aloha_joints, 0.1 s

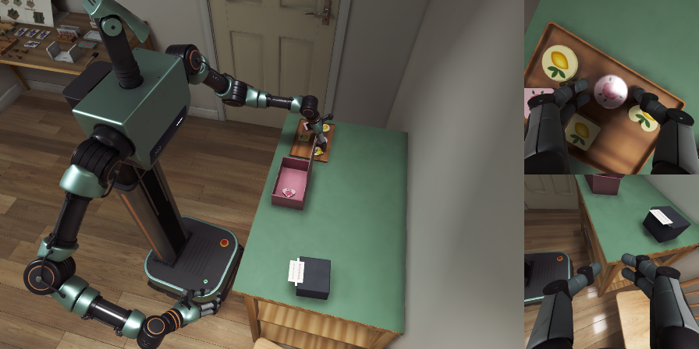R joints -22 55 91 118 -61 -25, 392 -338 109, 31 78 -54, 95 -20 25, 28, tips 0 -23 145, 12 22 146, -12 22 146. L joints 13 33 72 23 -69 115, 534 527 34, 28 20 -94, 55 -84 -2, 63, tips 0 41 145, 12 -40 146, -12 -39 147. Torso joints 800. Base. Camera 713 -631 1261, -24 56 -79, 93 36 -3
[0.230, 0.570, 1.249, 0.395, -1.212, 2.007, 0.50, 0.000, 0.041, 0.145, 0.012, -0.040, 0.146, -0.012, -0.039, 0.147, -0.377, 0.957, 1.581, 2.064, -1.057, -0.439, 0.22, 0.000, -0.023, 0.145, 0.012, 0.022, 0.146, -0.012, 0.022, 0.146, 0.800, 0.000, 0.000, 0.000]

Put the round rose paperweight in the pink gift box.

[0.235, 0.557, 1.216, 0.384, -1.185, 1.998, 0.50, 0.000, 0.041, 0.145, 0.012, -0.040, 0.146, -0.012, -0.039, 0.147, -0.377, 0.956, 1.580, 2.064, -1.057, -0.439, 0.22, 0.000, -0.023, 0.145, 0.012, 0.022, 0.146, -0.012, 0.022, 0.146, 0.800, 0.000, 0.000, 0.000]
